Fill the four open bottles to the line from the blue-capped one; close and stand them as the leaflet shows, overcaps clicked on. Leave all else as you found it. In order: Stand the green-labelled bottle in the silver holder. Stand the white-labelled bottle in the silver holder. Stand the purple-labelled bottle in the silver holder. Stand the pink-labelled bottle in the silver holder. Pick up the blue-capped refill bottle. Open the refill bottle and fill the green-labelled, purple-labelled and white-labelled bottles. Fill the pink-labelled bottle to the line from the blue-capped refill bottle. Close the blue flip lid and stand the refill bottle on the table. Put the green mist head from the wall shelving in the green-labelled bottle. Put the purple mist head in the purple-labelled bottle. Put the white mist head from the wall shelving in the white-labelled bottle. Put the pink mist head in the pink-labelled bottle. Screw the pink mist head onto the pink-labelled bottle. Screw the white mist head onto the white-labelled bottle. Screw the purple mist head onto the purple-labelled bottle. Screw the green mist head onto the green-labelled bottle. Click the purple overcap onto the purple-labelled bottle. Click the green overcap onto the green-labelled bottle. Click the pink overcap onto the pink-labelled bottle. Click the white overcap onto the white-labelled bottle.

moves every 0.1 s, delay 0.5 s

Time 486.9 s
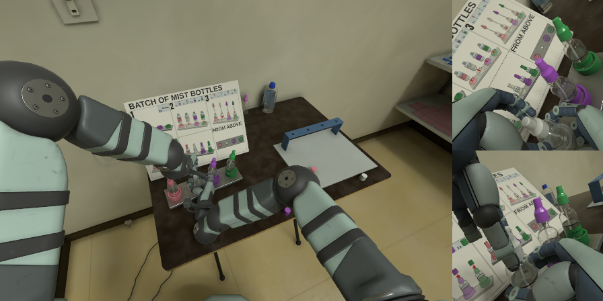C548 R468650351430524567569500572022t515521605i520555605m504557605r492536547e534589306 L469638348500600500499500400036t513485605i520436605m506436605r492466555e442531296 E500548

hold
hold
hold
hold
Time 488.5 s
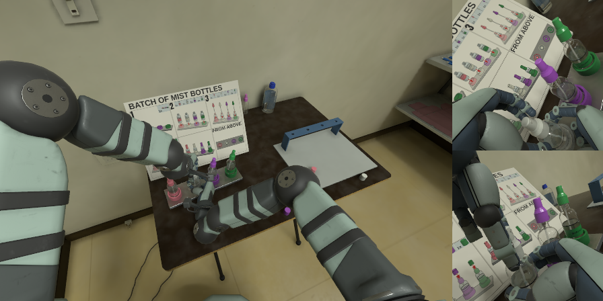C548 R468650351430524567569500572022t515521605i520554605m504557605r492536547e534589306 L469638348500600500499500400036t513485605i520436605m506436605r492466555e442531296 E500548

hold
hold
L500499499
hold
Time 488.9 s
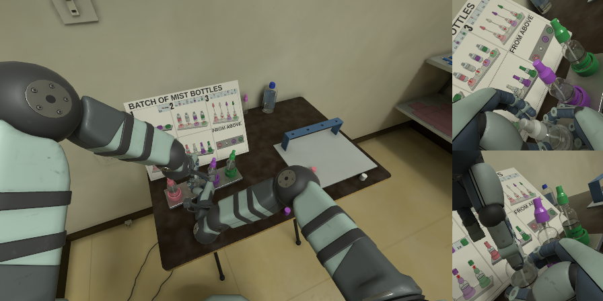C548 R468650351430524567569500572022t515521605i520554605m504557605r492536547e534589306 L470638348500600500499500400036t513485605i520436605m506436605r492466555e443532296 E500548

L500499499
hold
hold
hold
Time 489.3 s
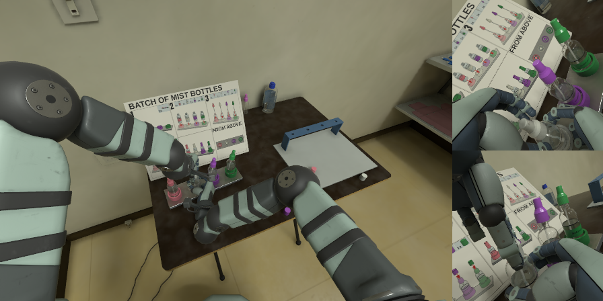C548 R468650351430524567569500572022t515521605i520555605m504557605r492536547e534589306 L470638348500600500499500400036t513485605i520436605m506436605r492466555e443532296 E500548

hold
Lt500496500i500503500m500503500
Lt500494500i500505500m500504500
Li500505500m500504500
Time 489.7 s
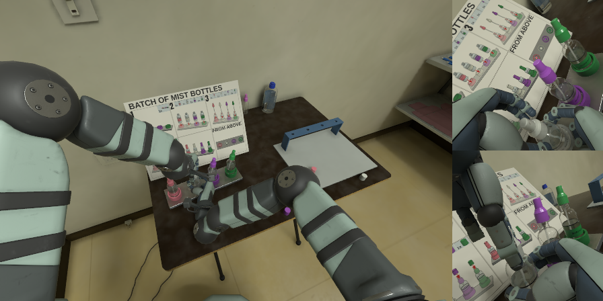C548 R468650351430524567569500572022t515521605i520555605m504557605r492536547e534589306 L470638348500600500499500400036t513485605i520436605m506436605r492466555e443532296 E500548

Lt500495500i500505500m500504500
Lt500495500i500505500m500504500
Lt500495500i500505500m500504500
Lt500496500i500505500m500504500
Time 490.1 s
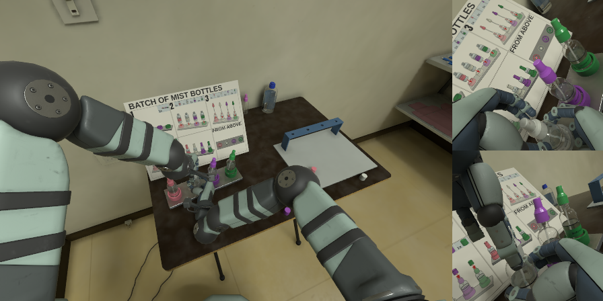C548 R468650351430524567569500572022t515521605i520554605m504557605r492536547e534589306 L470638348500600500499500400035t513484605i520437605m506436605r492466555e443532296 E500548

Lt500501500i500505500m500504501
Li499500500m500504501
Lm500505500
Lm500506499
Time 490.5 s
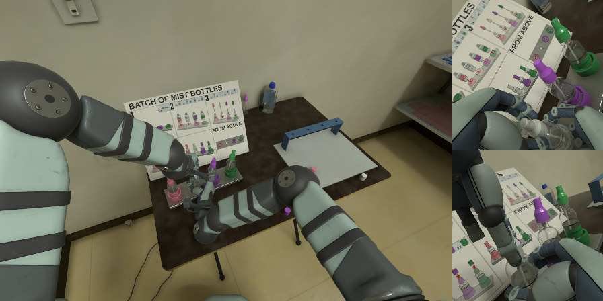C548 R468650351430524567569500572022t515521605i520555605m504557605r492536547e534589306 L470638348500600500499500400021t513477605i520444605m506442605r492466555e443532296 E500548

hold
Lt500491498i500505499m500503498
Lt501486496i500507498m499505497r500500497
L500500499499507500500
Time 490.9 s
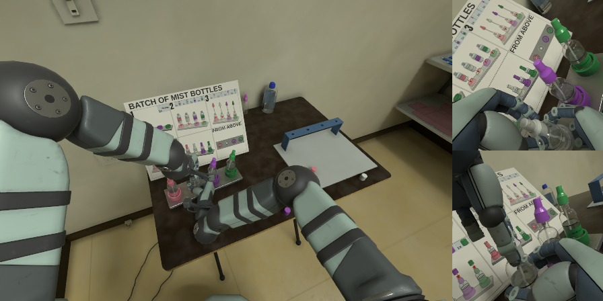C548 R468650351430524567569500572022t515521605i520555605m504557605r492536547e534589306 L470638348500600500499500400019t513478605i520446606m506447606r492466555e443531296 E500548

L500500499499521500500t501486496i499507498m499506497
L500499499500531500500t501485495i499508497m500507497r500500498
L500499499500535500500t502483495i498510497m500508497r500500498
L500499499500537501500t502481493i498511496m500509496r500500498
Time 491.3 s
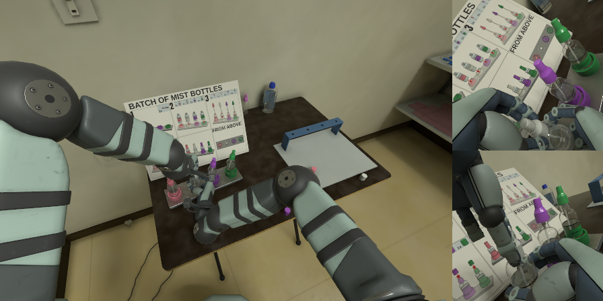C548 R468650351430524567569500572022t515521605i520555605m504557605r492536547e534589306 L470638348500600500499500400017t513477605i519446605m506450606r492466555e443532296 E500548

L500499499500537501500t501484495i498510497m500508496r500500498
L501499499500530500500t501485495r500500498
L501499499501515500500t501483494i499512496m499509495r500500498
Lt501485495i499510496m499508496r500499498
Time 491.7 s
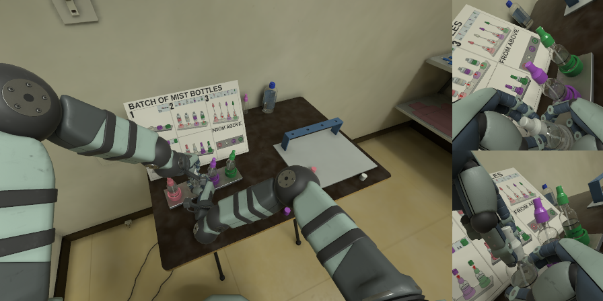C548 R468650351430524567569500572022t515521605i520554605m504557605r492536547e534589306 L470639348500600499473499404014t513475604i520447605m505450605r492466552e435532295 E500548

L501499499500500500500
Li498510497
hold
Lm500507497r499499499
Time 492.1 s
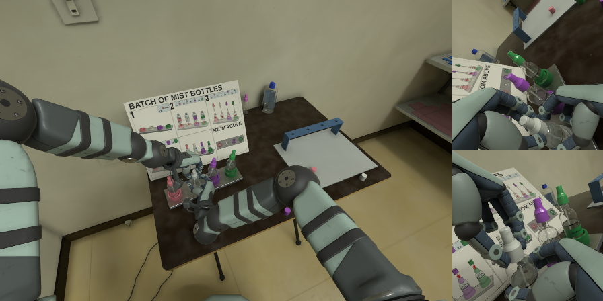C548 R468650351430524567569500572022t515521605i520554604m504557605r492536547e534589305 L470638348499600500430499429013t513474604i520446605m505450605r492466550e427535295 E500548

hold
L501499499500505500500
L501499499499515500500
L500499499499523500500
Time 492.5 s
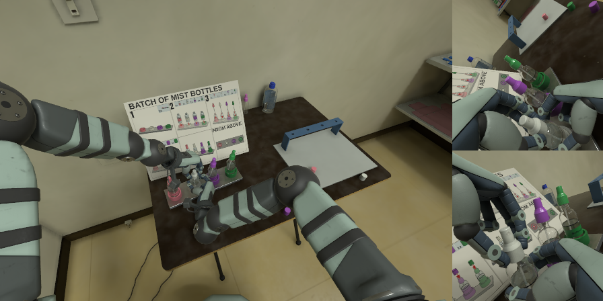C548 R468650351430524567569500572022t515521605i520554604m504557605r492536547e534589306 L470638348499600500427500432013t513474604i520446605m505450605r492465548e426535296 E500548

L500500499500526500500
L501499499500526500500
L501499498500527500500
L501499499500526500500t501486496i498512496
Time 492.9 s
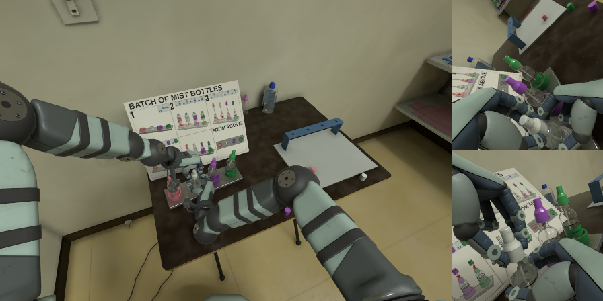C548 R468650351430524567569500572022t515521605i520554604m504557605r492536547e534589306 L470638348499600500425500434013t513474604i520446606m505450605r491464547e426535296 E500548

L501499499500526500500
L501499499500521500500
L501499498500511500500
L501499498
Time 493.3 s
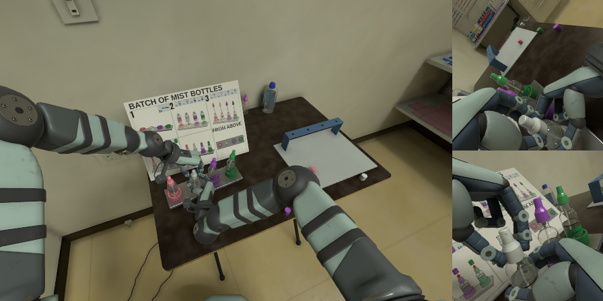C548 R468650351430524567569500572022t514521605i520554604m504557605r492536547e534589305 L470638348500600500406500465013t513474604i520446606m505450605r491464547e426539298 E500548

Lt501485495
R501499499 L501499499500500500500t501483494i498513495m500508496
hold
hold
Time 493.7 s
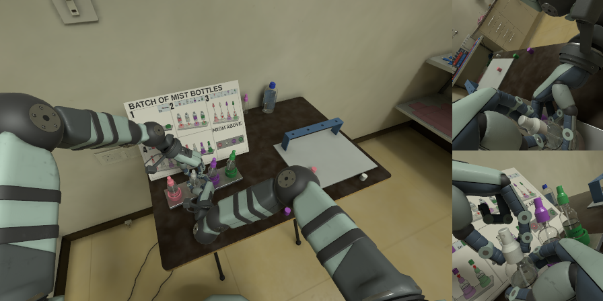C548 R468650350430524567569500572022t514521605i520554604m505557605r492536547e534589305 L470638348500600500400500503013t513474604i520446606m505451605r491464547e428544301 E500548

hold
hold
Lt501486495i499511496m500506497r500499500
hold
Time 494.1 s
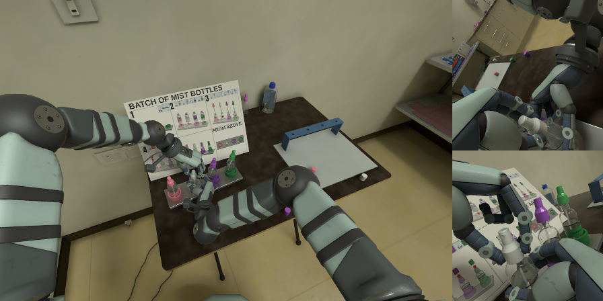C548 R468650350430524567569500572022t514521605i520554604m504557605r492536547e534589305 L470638348500600500400500504013t513474604i519446605m505451605r491464547e428544301 E500548

hold
L501499499500507500500
L501499499500517500500
L501499499500524500500
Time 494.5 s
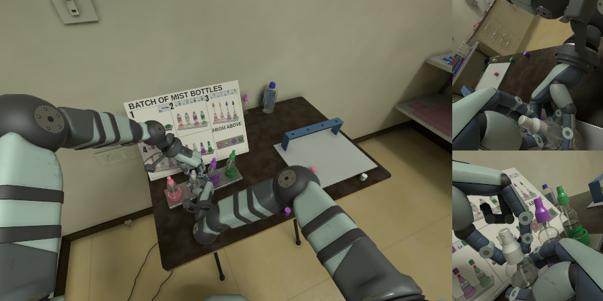C548 R468650350430524567569500572022t514521605i520554604m504557605r492536547e534589305 L470638348500600500400500504013t513474604i519447605m505451605r491464547e428544301 E500548

L501499498500527500500
L501499498500527500500
L501499499500526500500
L501498499500526501500t500485495i498513496
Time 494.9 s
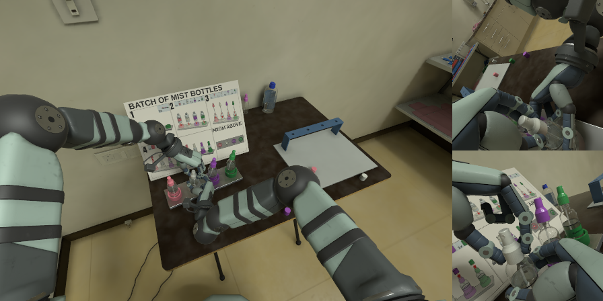C548 R468649350430524567569500572022t514521605i520554604m504557605r492536547e534589305 L470638348500600500401500511013t513474604i520447605m505451605r491463547e430546302 E500548

L501498498500526501500t499483494i498514495m500507496
L501499498500519500500t498480493i498516494m500508496
L501499498500509500500t497479492
Rt502527490i499490497m500487496
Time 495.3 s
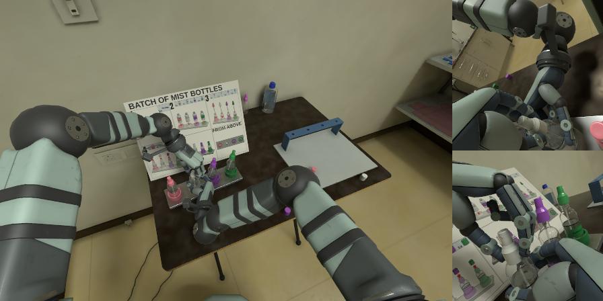C548 R468650350430524567569500572022t514521605i520554604m504557605r492536547e534589305 L470639348500600501410500544013t513474604i520446605m505451605r491463547e433552304 E500548

hold
hold
hold
Lt498480493i499517494
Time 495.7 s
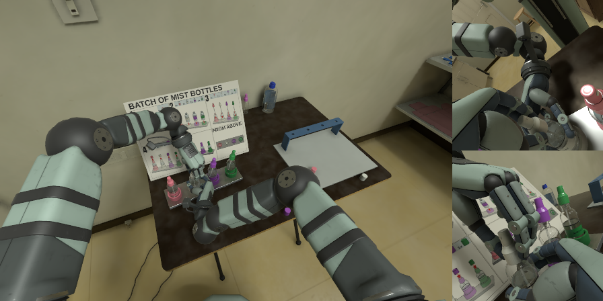C548 R467650350430524567569500572020t514522605i519553604m504557605r492536547e534589305 L470639348500600501431500572013t516474604i519446606m505452604r491463547e437560307 E500548

L500498498500502500500t498479492i499518493
L500498498499508501500m500508496
Rt501525491m500488495 L501499498499514501500t499479492i497519493
L502499498500516501500t499478492
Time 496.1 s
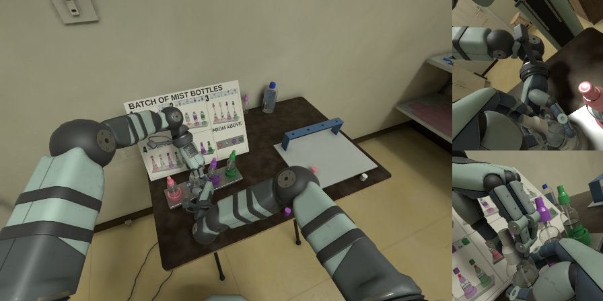C548 R467650350430524567569500572020t514522605i520553604m505556605r492536547e534589305 L470639348500600501432500574012t514473604i519446605m505452604r491463547e438560307 E500548

L501498498500514500500m499506498
L500498498500508500500
L500499498
hold
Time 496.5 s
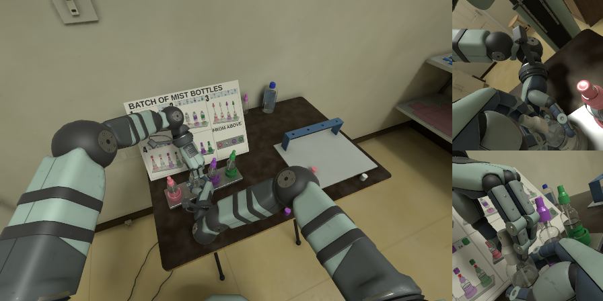C548 R467650350430524567569500572020t514522605i520553604m505556605r492536547e534589305 L470638348500600500436500577011t513473604i521446606m505453604r491463547e439562307 E500548

hold
Lt497479491i500521492
hold
hold
